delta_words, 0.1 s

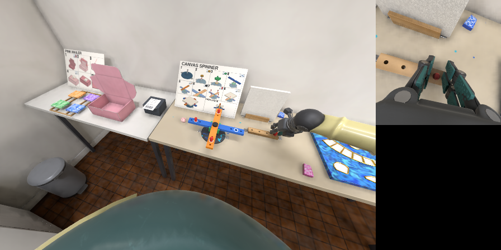R 491 527 469, 16 83 53, 96 0 -30, 29. Base. Camera 575, 0 72 69, 100 0 0

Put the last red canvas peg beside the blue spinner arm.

R right 0 close 29 B500500500
